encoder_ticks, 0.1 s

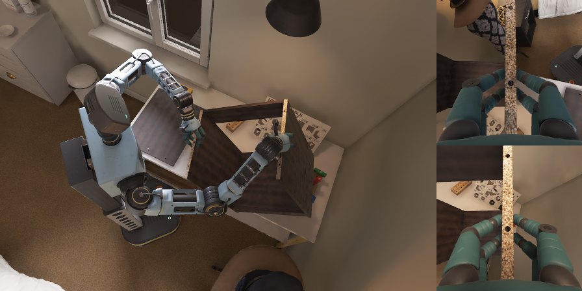R joints 74 23 -21 76 46 -95 45, 678 -218 1438, 65 27 -71, 73 -47 49, 7, tips 19 -13 130, 19 11 130, -19 11 131, -19 -12 131. L joints 68 47 -75 125 86 -55 31, 382 -21 1216, 4 -68 -73, -73 48 -48, 7, tips 18 13 130, 19 -11 130, -19 -12 131, -19 12 131. Torso joints 930. Base. Camera 172 -528 2448, 22 34 -91, 92 -38 8
2895,2307,1807,2911,2567,961,2556,7,19,-13,130,19,11,130,-19,11,131,-19,-12,131,2818,2580,1197,3476,3022,1417,2404,7,18,13,130,19,-11,130,-19,-12,131,-19,12,131,930,0,0,2048

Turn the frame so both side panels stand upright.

2910,2296,1816,2818,2562,964,2585,0,19,24,103,19,-36,83,-19,-38,81,-19,36,82,2877,2566,1246,3388,3201,1289,2306,0,19,-23,104,19,37,81,-19,35,83,-19,-37,81,930,0,0,2048
